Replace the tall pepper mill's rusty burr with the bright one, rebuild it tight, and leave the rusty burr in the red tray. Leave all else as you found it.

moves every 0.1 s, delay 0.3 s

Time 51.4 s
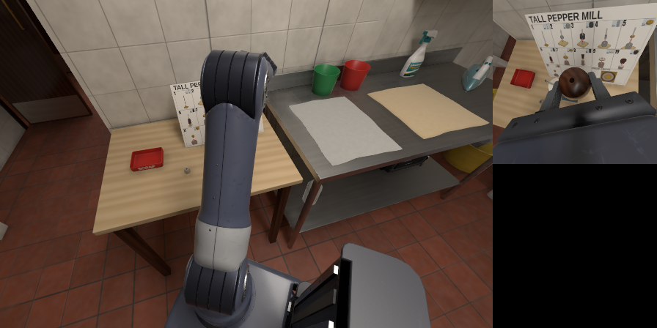C549 R493613437456571555578500562053e501542327

R522544512
R522545511
R522545511
R523545511
R523544511
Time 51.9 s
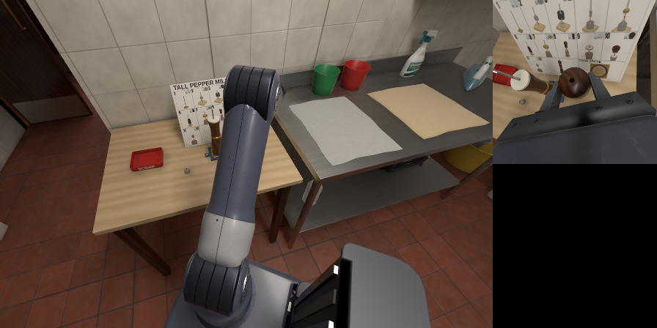C549 R504636443455571555578501563053e508553338

R522545511
R521544511
R517541509
R513537506
R507532503
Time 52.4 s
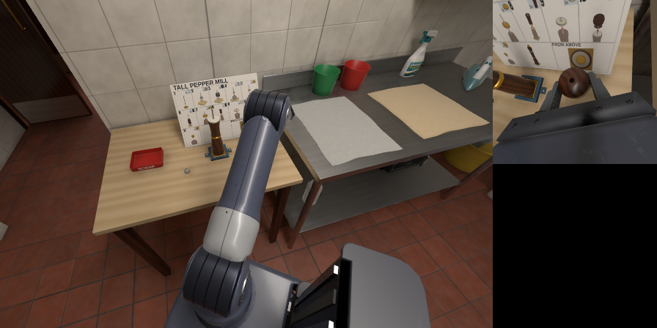C549 R516662450455571555578501563053e517572350

R503527501
R501519500
R500510499
hold
hold
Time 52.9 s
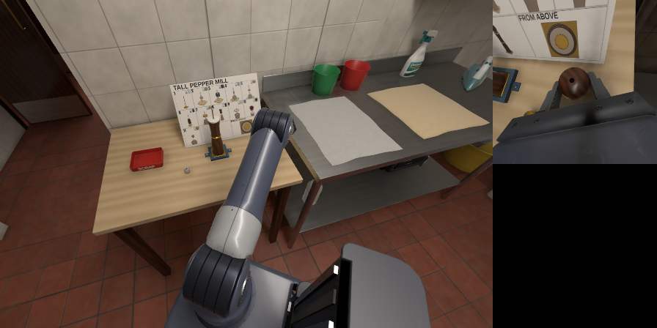C549 R522680452456571555578500563053e522588356

R499502499500500500521
hold
hold
R499498499
hold
hold
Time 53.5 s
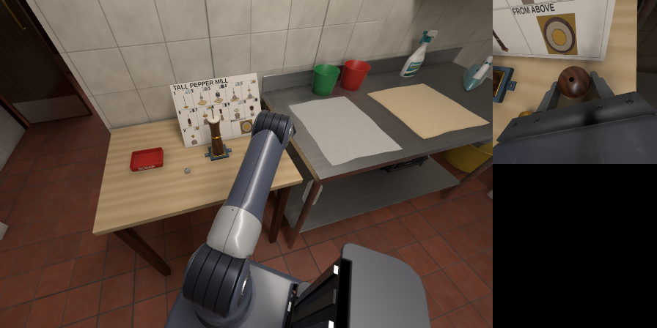C549 R522682452456570555578500562065e522590357

R501493498
R503483495
R503473491
R501466488
R492463485500500500492
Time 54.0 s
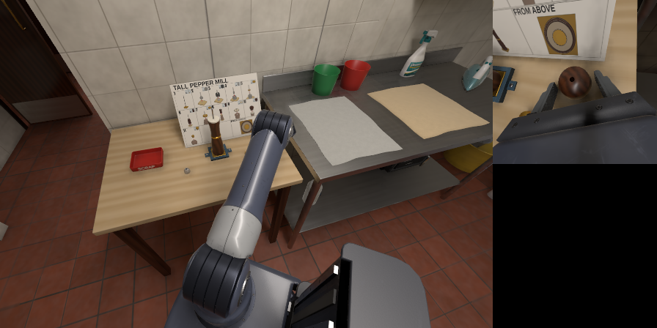C549 R522681452456570555578500562074e522589357

R478465482
R467467480
R463467478
R463467477
R462466477
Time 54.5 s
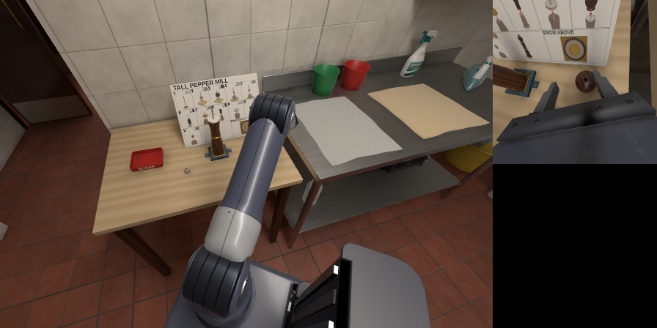C549 R518664445456570556578500562066e519572350

R462466477
R462467478
R463467478
R463467477
R467471480
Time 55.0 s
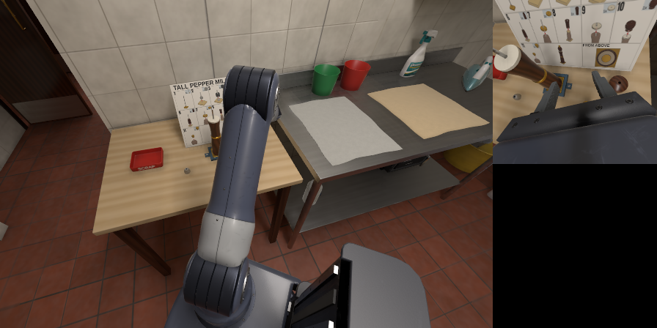C549 R498645433456570556578500562066e506551337

R474478485
R485486491
R494494496
hold
hold
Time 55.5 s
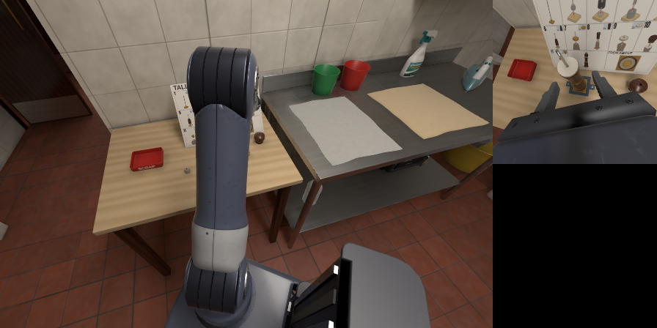C549 R480630423456570556578500562066e496539323

hold
R494504507
R488508514499499500500
R484512518
R484512519500500500500
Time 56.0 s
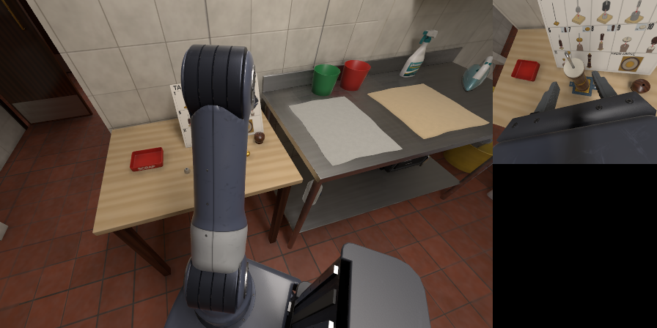C549 R478628423456570556578500562066e496538321

R488509514
R493504507
R497501502
R499499500
hold
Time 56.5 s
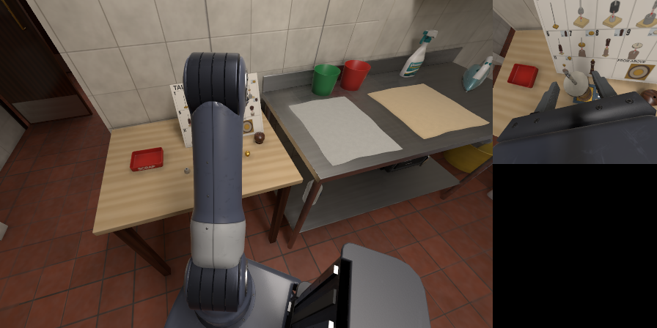C549 R471634431455571554578501563066e493544330

R500499500500500500460
R500499499500500500460
R500500499500500500460
R500499499501500500460
R500500499500500500490
R500500499500500500490
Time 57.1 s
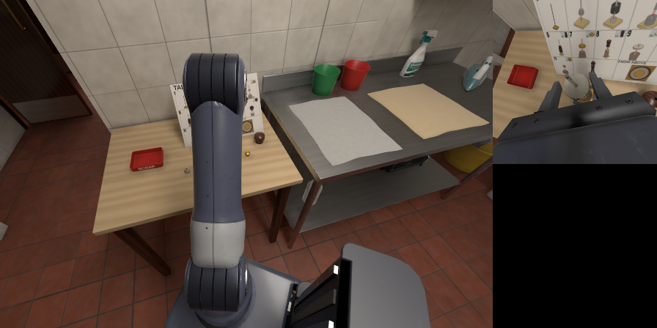C549 R470634432455571554578501563052e493544331

R500500500500500500490
hold
hold
hold
hold
hold
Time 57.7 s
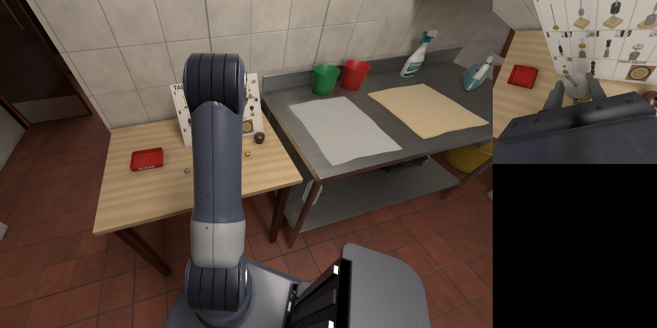C549 R470634432455571555578501563045e493544331

R500492499
R500483499
R500471500
R500465500
R501465499
R501471498
R501479496
R501487491
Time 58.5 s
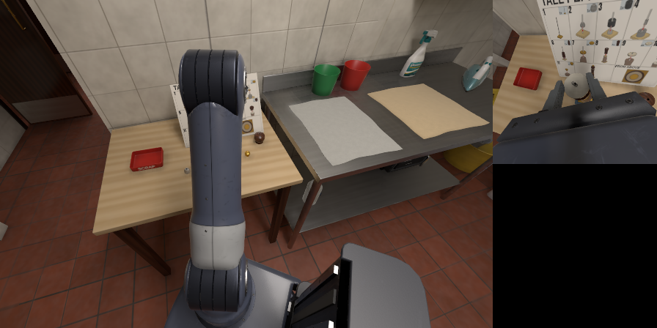C549 R471623432455571555578500563045e493541326

R502494483
R503498476
R503499477
R502500482
R501500490
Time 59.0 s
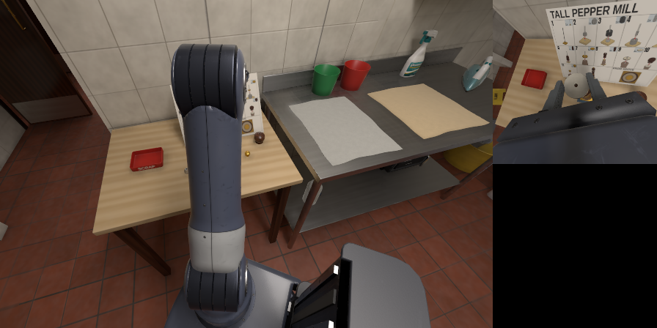C549 R471614428455571555578500563045e493537319

hold
hold
hold
R501509496
R502520492
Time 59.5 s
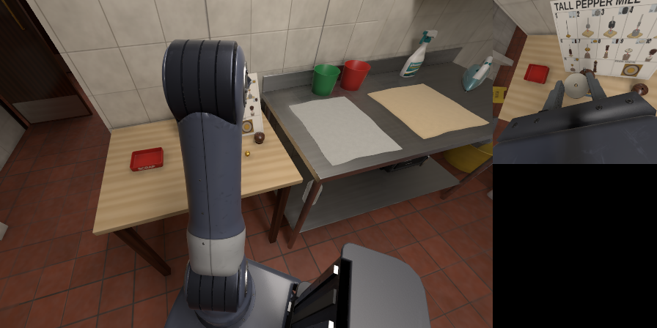C549 R472613420455571555578500563045e493534313

R502531488
R502541484
R503546482
R503546482
R503546482
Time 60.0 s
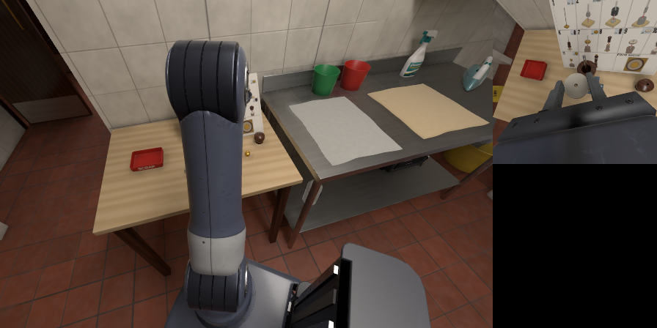C549 R473624416455571555578500563045e493535315

R502547481
R502547481
R503546482
R503546482
R503546482
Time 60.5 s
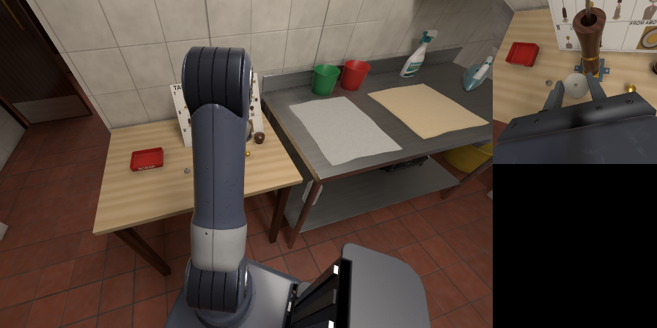C549 R474650407455571555578501563045e495540324

R502542485
R501536490
R500531494
R500526497
R500517499
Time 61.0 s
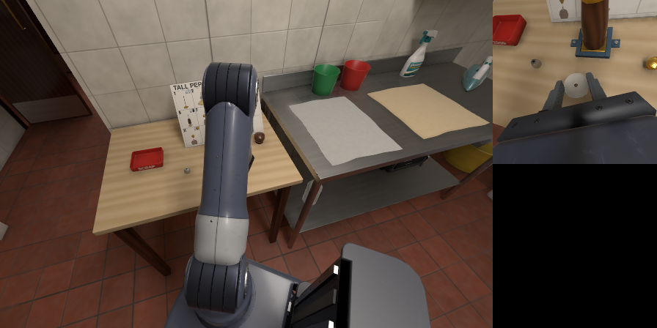C549 R476674398455571555578501563045e498551339

R500509499
hold
R500502499500500499500
hold
hold
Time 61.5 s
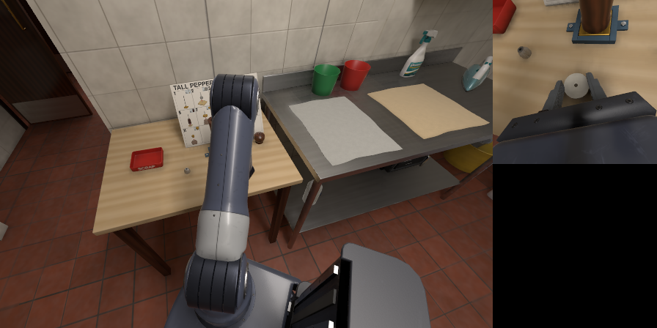C549 R476684397455570555578500563045e500561347

R500502499500500500521
hold
hold
hold
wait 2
R499499499
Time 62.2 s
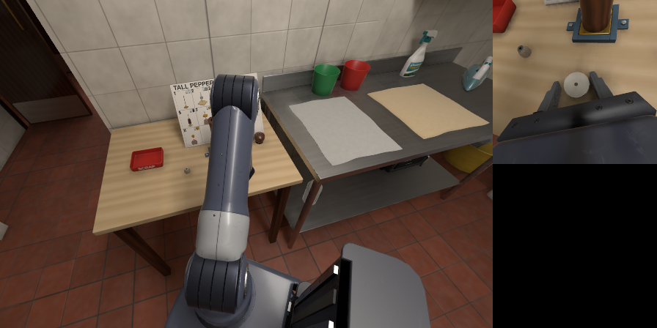C549 R476685397455570555578500563063e500561347

R501491497
R504480495
R506470496
R506466500
R504464512
R502464525
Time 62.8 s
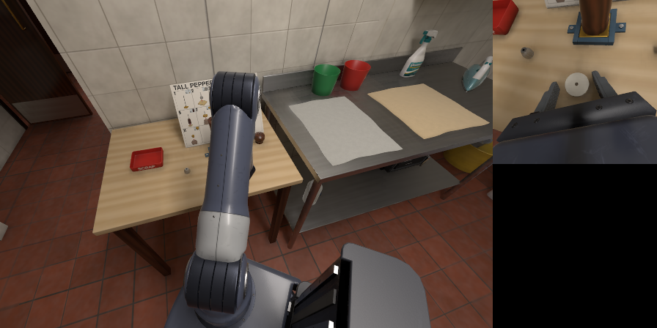C549 R477681396455570555578500563066e500557344

R500463533
R499462534
R500461535
R500463533
R500471526
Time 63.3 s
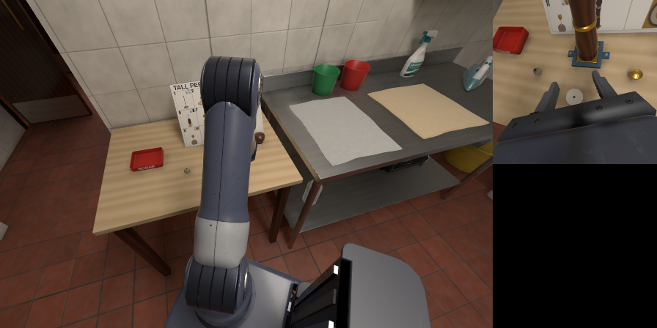C549 R479661405455571555578500563066e499546333

R500480518
R500489509
R500496502
hold
hold
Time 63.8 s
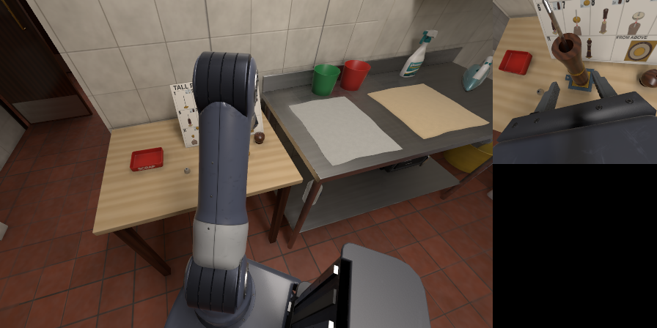C549 R479645421455571555578500563066e497543329

R495504505
R490509510
R487512514
R486513516
R486513516
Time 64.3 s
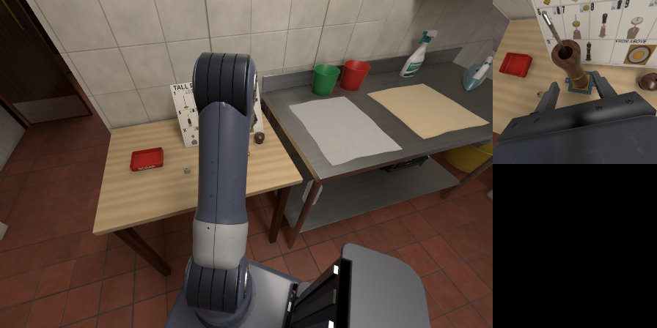C549 R478645423455571555578500563066e497544330

R488512514
R492508509
R495503504
R498500501
hold
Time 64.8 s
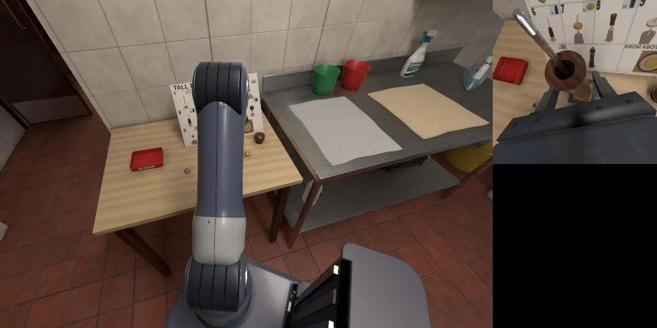C549 R471652431455571555578500563066e494551338

R500500500500501500460
R500500499500501500460
R500499499500500500460
R500499499500500500460
R500499499501500500460
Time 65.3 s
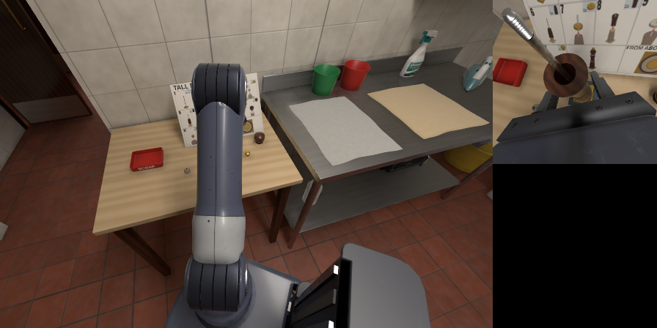C549 R470653432456571555578500562057e493552340

R500499499501500500490
R500499500500500500490
R500499500500500500490
hold
hold
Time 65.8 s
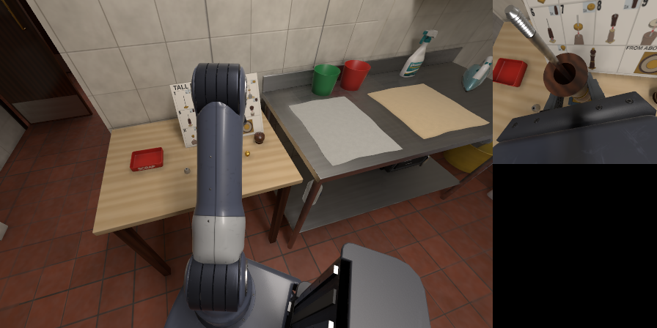C549 R470653432456570556578500562042e493552340

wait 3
R500488499
R500475499
R500461499
R500451499
R500445499
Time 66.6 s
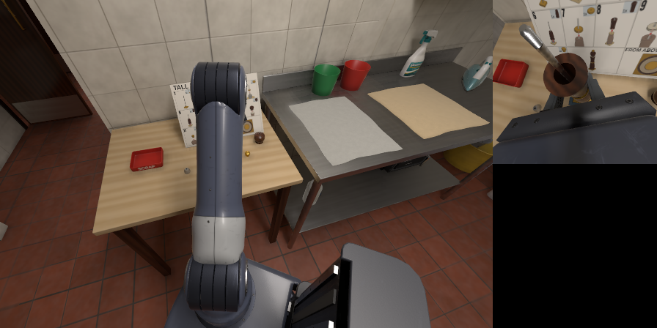C549 R470649432456570556578500562042e493551339

R500445499
R500452499
R500460499
R503473499
R507485498
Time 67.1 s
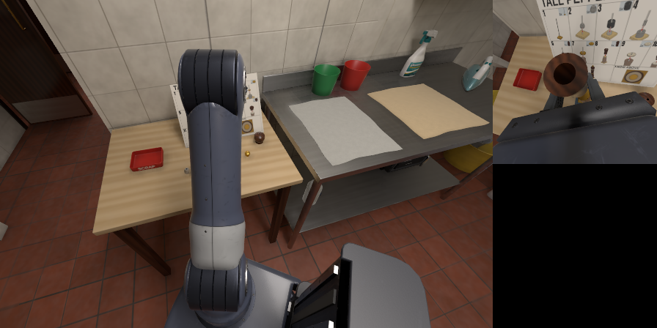C549 R470622432456570556578500562042e493541327

R510494497
R511498497
R508499498
hold
hold
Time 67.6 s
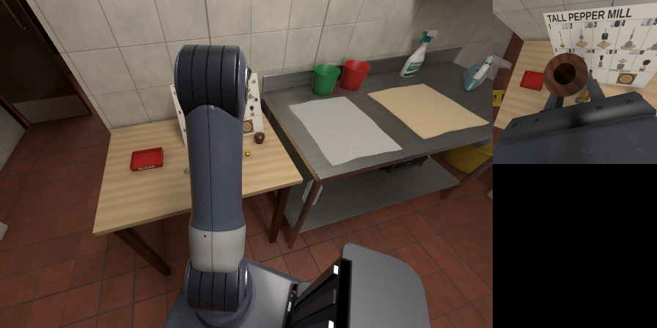C549 R474612431456570556578500562042e493538321

R499500499
R500501499
R507507497
R515516495
R524526493
R531534492
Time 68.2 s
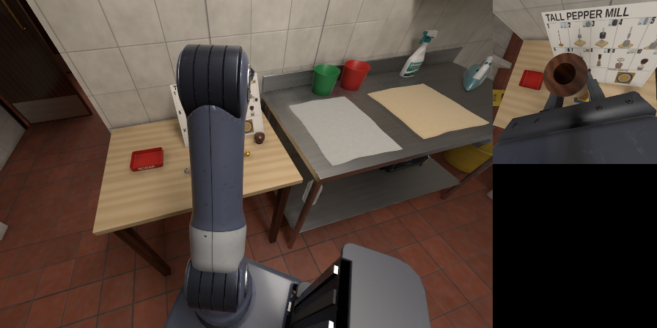C549 R476613431456570556578500562042e494538321

R534538491499500499500
R534538490
R535538490
R535539490
R535539490
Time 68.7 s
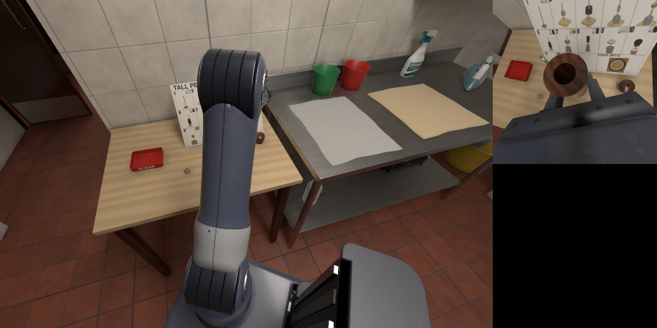C549 R491630427456571555578500563042e500541325

R534539490
R535538491
R535537491
R534538490
R533538490
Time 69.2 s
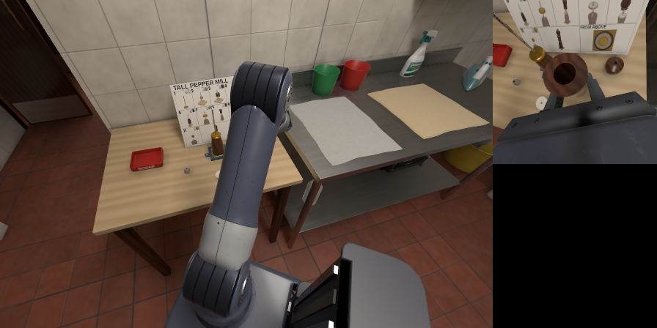C549 R510652422456571555578500563042e512549333

R528536492
R522535494
R512531496
R505527497
R501519499
